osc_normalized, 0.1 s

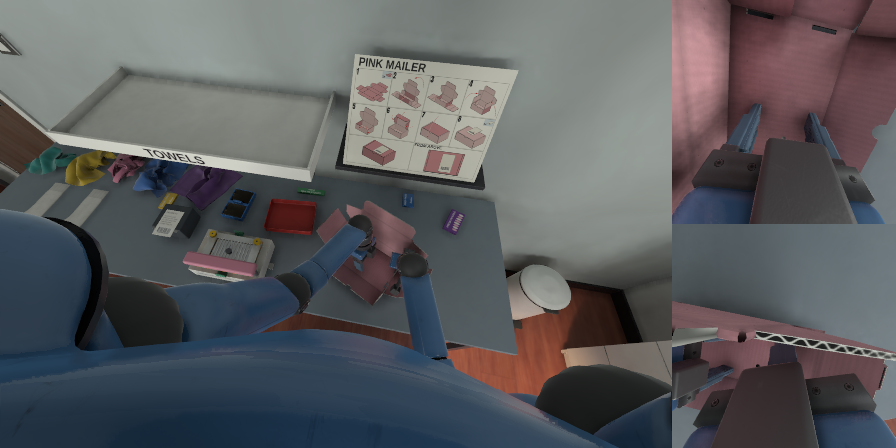R 457 -161 86, 44 -5 -90, -12 -99 0, 0. L 466 -37 17, -9 -18 -98, -89 46 0, 64. Base. Head 10 60. Camera 94 12 917, 49 9 -87, 17 -98 0

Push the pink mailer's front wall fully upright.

[0.000, 0.000, 0.000, 0.000, 0.000, 0.000, 0.98, -0.026, -0.006, -0.004, -0.002, -0.004, 0.057, -0.37, 0.000, 0.000, 0.000, 0.000, 0.000]
